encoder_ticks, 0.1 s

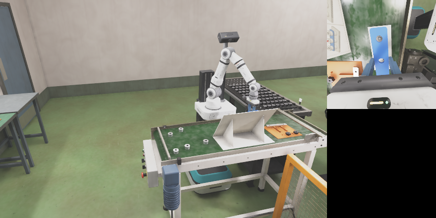R joints -32 11 127 0 42 -63, 389 209 111, 0 0 -100, -99 -10 0, 41. Torso joints 580. Base. Camera 1935 -857 932, -90 17 -41, 20 98 -3
1679,2177,3492,2046,2524,1327,41,580,0,0,2048

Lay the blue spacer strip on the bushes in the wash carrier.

1679,2201,3499,2045,2498,1335,29,580,0,0,2048
